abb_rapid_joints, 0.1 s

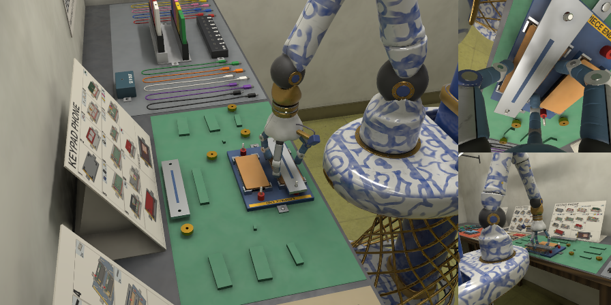R joints 28 12 26 142 -11 28 9, 335 -12 42, -1 0 -100, 100 -1 -1, 67, tips 0 -42 147, 36 21 146, -35 21 146. Torso joints 503. Base. Camera 662 822 768, -18 -77 -62, -97 23 -1
MoveAbsJ [27.6,11.8,26.4,142.5,-11.0,27.7,8.9], vmax, fine, tool0;
g_MoveTo 67.2;
Set_thumb [0.0,-42.3,146.7];
Set_index [35.6,21.0,146.4];
Set_middle [-35.2,21.4,146.3];
Set_torso [503.5];
Set_base [0.0,0.0,0.0];

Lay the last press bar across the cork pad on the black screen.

MoveAbsJ [28.4,10.5,27.1,141.2,-9.3,30.0,7.2], vmax, fine, tool0;
g_MoveTo 67.8;
Set_thumb [0.0,-42.9,146.6];
Set_index [35.4,21.2,146.5];
Set_middle [-36.1,21.5,146.3];
Set_base [0.0,0.1,0.0];
